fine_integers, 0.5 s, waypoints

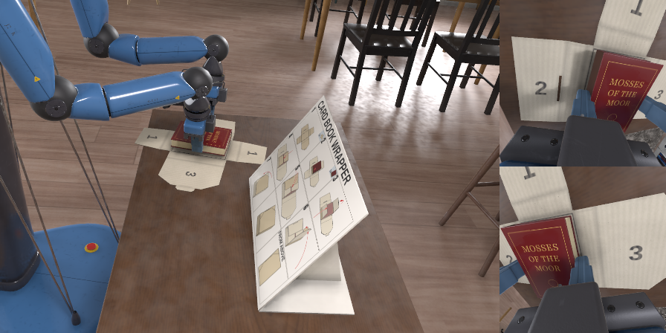R 465 51 35, 1 23 -97, -3 -97 -23, 0. L 472 175 36, -1 -23 -97, -3 -97 23, 0. Base. Camera 632 -1012 749, -1 82 -58, 99 9 11
46538,5081,3508,-29111,486,-49,0,47221,17542,3554,29082,-416,-45,0,0,0,0

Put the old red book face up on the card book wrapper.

46720,5807,3297,-28869,284,-103,0,47051,17145,3223,28919,-348,-127,21,12,-5,-5
